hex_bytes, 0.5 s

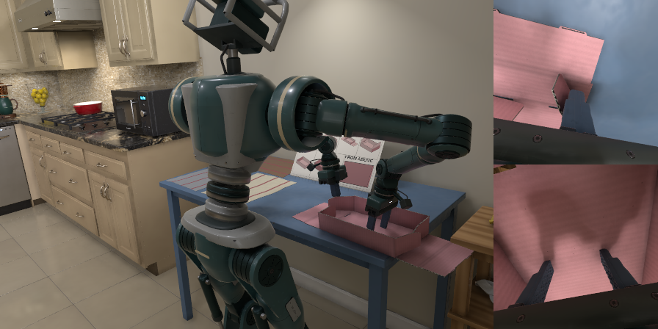R 381 558 1115, -11 99 13, -77 0 -64, 69. L 301 536 1319, 14 98 -17, 77 0 64, 0. Base. Camera 1374, -2 28 96, 100 7 0

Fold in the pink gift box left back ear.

8008008008008008005DA61A687867800800800FFF800800800
